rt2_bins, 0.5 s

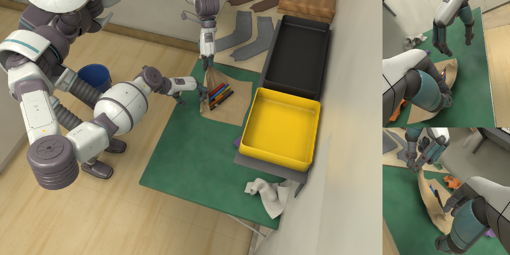R 646 -3 878, 21 14 -97, 79 55 25, 58, tips 21 19 153, 30 97 155, 6 97 154. L 652 176 904, 1 0 -100, -46 89 0, 0, tips 21 -48 154, 25 -65 155, 9 -55 79. Base. Camera 931 -805 1918, -19 53 -83, 95 32 -1

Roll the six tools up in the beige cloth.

0 125 152 128 153 93 104 118 128 126 128 128 130 128 128 131 128 129 129 127 128 129 186 255 128 128 128 128 128 128 128 128 128 128 128 128
